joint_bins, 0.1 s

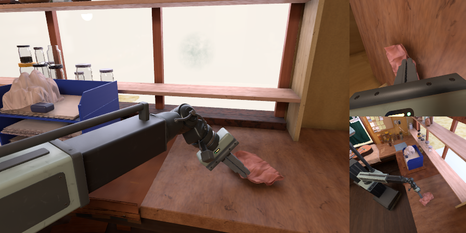R joints -18 179 -35 -57 -38, 884 147 33, 67 -29 -69, -64 27 -73, 2. Torso joints 599. Camera 399 -256 425, 49 80 -34, 85 -53 -1

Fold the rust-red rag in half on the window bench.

128 128 128 128 128 36 128
